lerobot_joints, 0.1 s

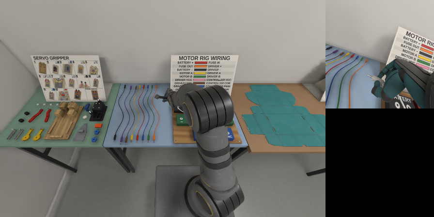R joints -30 26 -16 115 -1 -10 43, 558 149 111, 23 37 -90, 95 -29 12, 1, tips 15 27 91, 16 45 92, 5 37 53. Torso joints 557. Base. Head 0 52. Camera 15 160 702, 62 0 -79, 0 -100 0
{"j1.pos": -30.0, "j2.pos": 26.1, "j3.pos": -16.3, "j4.pos": 115.5, "j5.pos": -0.9, "j6.pos": -10.3, "j7.pos": 43.4, "grip.pos": 2, "thumb_x.pos": 14.9, "thumb_y.pos": 27.5, "thumb_z.pos": 90.6, "index_x.pos": 15.6, "index_y.pos": 45.3, "index_z.pos": 92.2, "middle_x.pos": 5.3, "middle_y.pos": 37.5, "middle_z.pos": 53.2, "t1.pos": 557.1, "forward.pos": 0.0, "left.pos": 0.0, "turn_left.pos": 0.0, "pan.pos": 0.0, "tilt.pos": 52.0}

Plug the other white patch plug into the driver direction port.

{"j1.pos": -22.2, "j2.pos": 15.2, "j3.pos": -14.1, "j4.pos": 123.2, "j5.pos": -20.6, "j6.pos": -16.8, "j7.pos": 35.7, "grip.pos": 0, "thumb_x.pos": 17.6, "thumb_y.pos": 46.4, "thumb_z.pos": 79.8, "index_x.pos": 19.9, "index_y.pos": 27.9, "index_z.pos": 79.3, "middle_x.pos": 5.2, "middle_y.pos": 37.1, "middle_z.pos": 53.5, "t1.pos": 557.2, "forward.pos": 0.0, "left.pos": -0.1, "turn_left.pos": 0.0, "pan.pos": -0.1, "tilt.pos": 52.0}
